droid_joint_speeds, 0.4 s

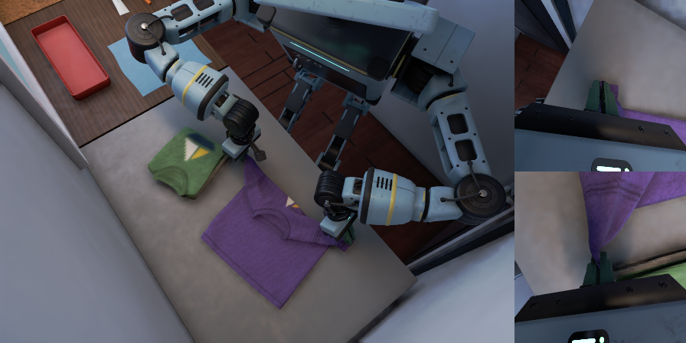R joints 123 28 -104 118 -94 77 8, 407 -84 802, -1 0 -100, 99 -13 -1, 4. L joints 117 46 -102 117 68 -105 -26, 457 297 801, 6 50 -86, 99 -13 -1, 5. Torso joints 346. Base. Camera 847 218 1827, -37 -21 -90, -54 84 2

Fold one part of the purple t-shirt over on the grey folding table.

[0.00, 0.00, 0.00, 0.00, 0.00, 0.00, 0.00, 0.59, 0.00, 0.00, 0.00, 0.00, 0.00, 0.00, 0.00, 0.59, 0.000, 0.000, 0.000, 0.000]
